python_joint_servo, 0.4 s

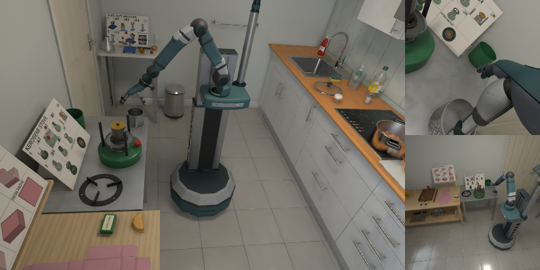R joints 85 24 117 1 1, 122 -533 172, 1 0 -100, 8 -100 0, 96, tips 15 -12 123, 24 125 114, 4 127 120. Torso joints 706. Base. Camera 1567 -424 1070, -77 18 -61, 15 98 10
arm.servo_j([1.484, 0.421, 2.049, 0.026, 0.013])
arm.gripper.move(0.096)
arm.move_thumb(0.015, -0.012, 0.123)
arm.move_index(0.024, 0.125, 0.114)
arm.move_middle(0.004, 0.127, 0.120)
torso.move(0.706)
base.move(0.000, 0.000, 0.000)

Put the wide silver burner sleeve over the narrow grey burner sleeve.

arm.servo_j([1.555, 0.456, 2.075, -0.032, 0.000])
arm.move_middle(0.004, 0.127, 0.121)
base.move(0.000, 0.000, -0.001)
